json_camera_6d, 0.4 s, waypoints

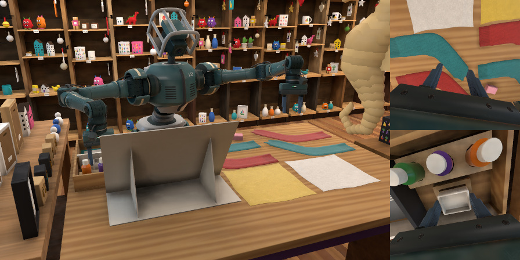R -361 119 1206, 1 94 34, -95 11 -28, 64. L 430 -86 1384, 0 99 17, -100 -1 4, 56. Base. Camera 560, -1 -94 -33
{"right": {"position": [-0.361, 0.119, 1.206], "rotation": [0.297, 0.323, -0.899, -0.955, 0.110, -0.276], "gripper": 0.064}, "left": {"position": [0.430, -0.086, 1.384], "rotation": [-0.042, 0.166, -0.985, -0.999, -0.006, 0.042], "gripper": 0.056}, "base": [0.000, 0.000, 0.000]}

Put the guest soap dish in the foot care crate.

{"right": {"position": [-0.359, 0.122, 1.207], "rotation": [0.313, 0.321, -0.894, -0.950, 0.115, -0.291], "gripper": 0.059}, "left": {"position": [0.430, -0.086, 1.384], "rotation": [-0.042, 0.166, -0.985, -0.999, -0.006, 0.041], "gripper": 0.056}, "base": [0.000, 0.000, 0.000]}
